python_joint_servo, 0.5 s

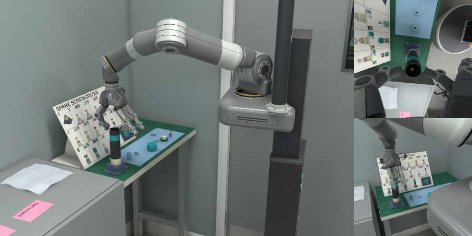R joints -54 65 -66 100 45 76 129, 613 88 185, -1 0 -100, -100 10 1, 49, tips 0 -37 159, 30 120 161, 0 36 161, -30 120 161. Torso joints 852. Base. Camera -200 1776 899, 29 -90 -34, -95 -30 0
arm.servo_j([-0.937, 1.135, -1.147, 1.742, 0.788, 1.324, 2.257])
arm.gripper.move(0.049)
arm.move_thumb(0.000, -0.037, 0.159)
arm.move_index(0.030, 0.120, 0.161)
arm.move_middle(0.000, 0.036, 0.161)
arm.move_ring(-0.030, 0.120, 0.161)
torso.move(0.852)
base.move(0.000, 0.000, 0.000)

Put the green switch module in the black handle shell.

arm.servo_j([-0.843, 1.054, -1.137, 1.840, 0.767, 1.256, 2.036])
arm.gripper.move(0.024)
arm.move_thumb(0.000, -0.025, 0.158)
arm.move_index(0.030, 0.125, 0.156)
arm.move_middle(0.000, 0.022, 0.161)
arm.move_ring(-0.030, 0.124, 0.157)
